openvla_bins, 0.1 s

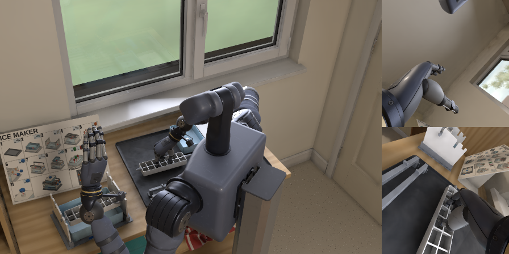R -122 168 2127, -3 77 64, -91 24 -34, 15, tips 15 25 124, 15 67 125, 6 44 66, -10 40 58, -21 41 53. L -302 37 1418, -35 -88 32, -52 46 72, 96, tips 15 12 123, 21 -106 124, 4 -106 125, -13 -107 122, -28 -104 102. Base. Camera 1532, 3 -77 -64

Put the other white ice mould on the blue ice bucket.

128 118 120 128 128 128 1 128 128 128 128 128 128 128 128 127 128 128 128 128 129 127 128 128 128 128 128 128 255 128 128 128 128 128 128 128 128 128 128 128 128 128 128 128 128 128 128
